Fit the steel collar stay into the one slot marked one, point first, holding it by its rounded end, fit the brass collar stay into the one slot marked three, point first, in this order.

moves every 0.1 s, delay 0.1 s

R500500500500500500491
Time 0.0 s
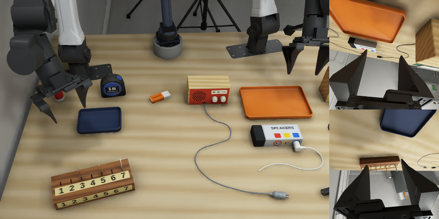C547 R442655396536584460580495560075 L597658435498578438600501498075

R500497493502506501500
R500491481506515504480
R503486458505524505500
R509481430502530506480
R515487415498531506500
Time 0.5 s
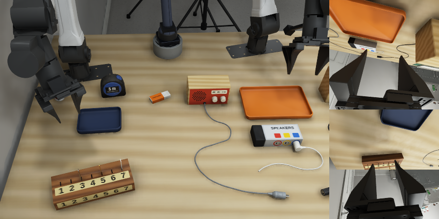C547 R443653390531586459585495553036 L597658435498578438600501498075

R519498411497530505491
R519509420496525504500
R517517435497518503500
R512516456498511502500
R507510475499506501500
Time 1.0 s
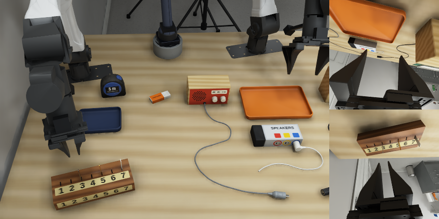C547 R451654363516587453595499530018 L597658435498578438600501498075

R503503486498503501500
R502498491
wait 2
R496494492494500501500
R492494492491499501500
R495502492491498499500
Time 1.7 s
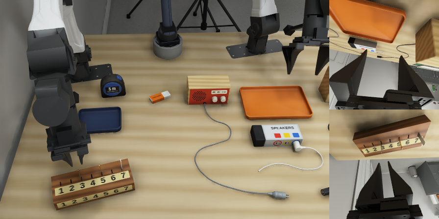C547 R452657360514587453596499528018 L597658435498578438600501498075

R500514495493497497500
R500528497497497498500
R500537497501498499500
R500533497
R500526498501499499500
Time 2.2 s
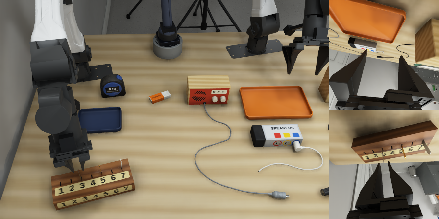C547 R451664361515587452596499529018 L597658435498578438600501498075

R500521499502499499500
R499514501
hold
R500510499501499499482
hold
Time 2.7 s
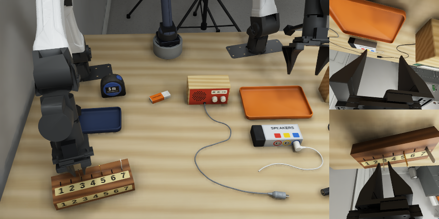C547 R451668361515587453596499529018 L597658435498578438600501498075

hold
hold
hold
hold
R499491501499499499500
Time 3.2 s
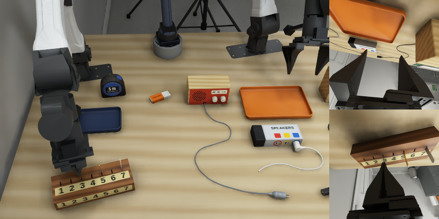C547 R451668361515587453596499529000 L597658435498578438600501498075

R499475503498499499500
R499467505499499499500
R499462505
R499459503
R498463502498497499500
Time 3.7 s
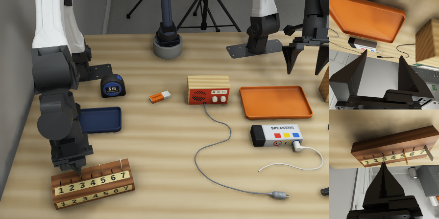C547 R451665361515587454596499529000 L597658435498578438600501498075

R494480500501496499500
R489496499504494499500
R480501496504495500500
R474504494504496501500
R473506493504497501500
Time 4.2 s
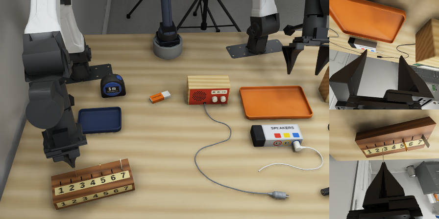C547 R448658360516587453595499531000 L597658435498578438600501498075

R476506494504498500500
R483504494503499500500
R490502495
R496502497
R499503499
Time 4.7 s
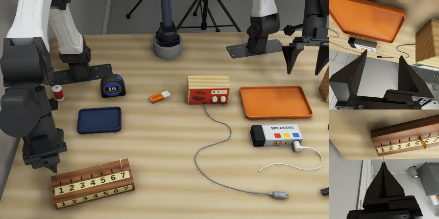C547 R439659357514588454595500530000 L597658435498578438600501498075

hold
hold
R500515501505500499500
R499523501507500500500
R499524501
R500519500505500500500
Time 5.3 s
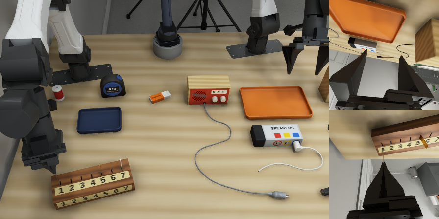C547 R439660357514588455595500530000 L597658435498578438600501498075

R500505496497500500500
R500495492490501499500
R499498492488503498500
R498501493488505498500
R498499494
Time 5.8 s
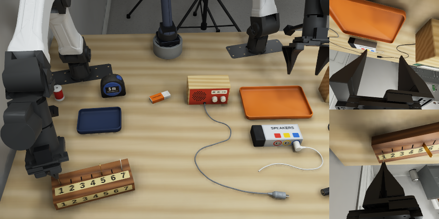C547 R439665357514589457595499530000 L597658435498578438600501498075

R498499497491504498500
R498497497493503499500
hold
hold
R499497498497501499518
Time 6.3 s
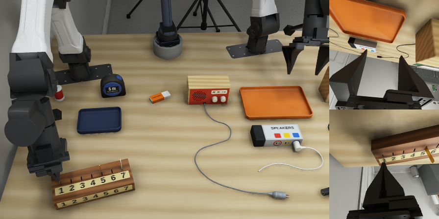C547 R439667358514586451596500528000 L597658435498578438600501498075

R499498499499501500500
R500499500499500500500
R500497501500500500500
R500485504
R499471506499500500500
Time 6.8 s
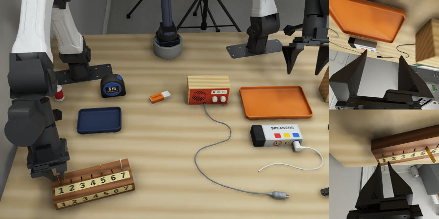C547 R439668358514586451596500528018 L597658435498578438600501498075

R499463506499501500500
R500458503498502500500
R506459501496504500500
R515466502496506500500
R529479505497507499500
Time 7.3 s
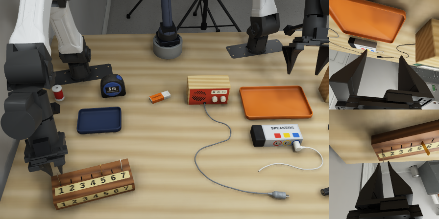C547 R439661358514586451596500528018 L597658435498578438600501498075

R544488508497506498500
R553491512498504498500
R553493516499503498500
R544494516499502499500
R532494513499501500500
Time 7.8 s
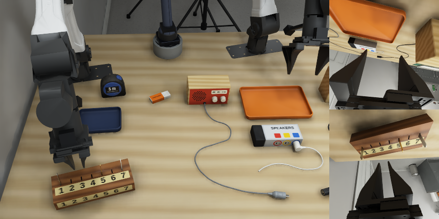C547 R455659361515586451596499527018 L597658435498578438600501498075

R518494509
R507494506498501501500
hold
hold
R494509498500503501500
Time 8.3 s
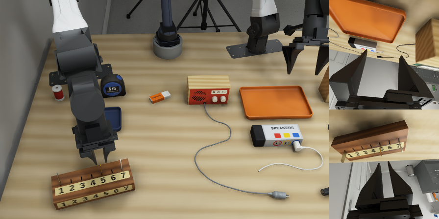C547 R465659364517586452596498529018 L597658435498578438600501498075

R492522494501503501500
R491528493501502502500
R490531494500500503500
R491531496501500503500
R492528499501500503500
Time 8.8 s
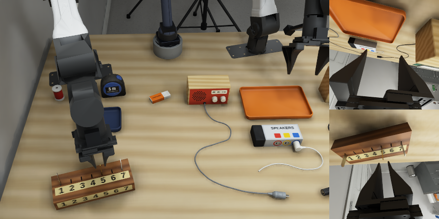C547 R463663363516587452596498528018 L597658435498578438600501498075

R494521499501500503500
R494515499501501502500
hold
hold
R495512498501500502482
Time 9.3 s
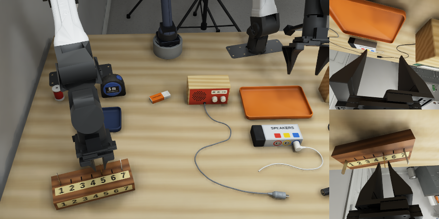C547 R463667364515587454596498528018 L597658435498578438600501498075

hold
hold
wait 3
R494492501499501502500
R494474504498501502500
R493466505
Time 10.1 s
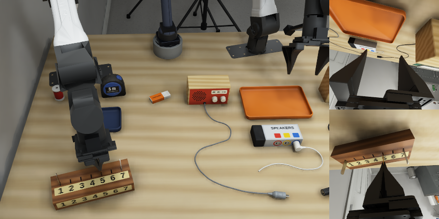C547 R463667364515587453596498529000 L597658435498578438600501498075

R493462505499500502500
R494459503
R494464501498499501500
R492482500501496501500
R488499499505494500500
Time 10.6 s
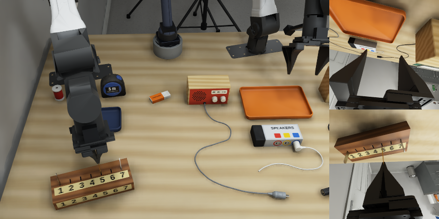C547 R462658364516587453596498529000 L597658435498578438600501498075

R479504496505494501500
R473504492
R472505491504497501500
R476505492504498501500
R484503494503499500500
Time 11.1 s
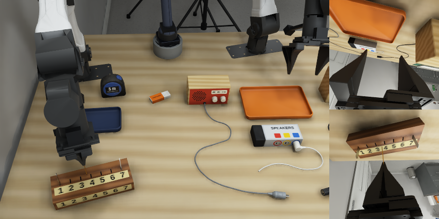C547 R454658361515588455595499530000 L597658435498578438600501498075

R492502495
hold
R499503499
R500503500
R500503500503499499500
hold
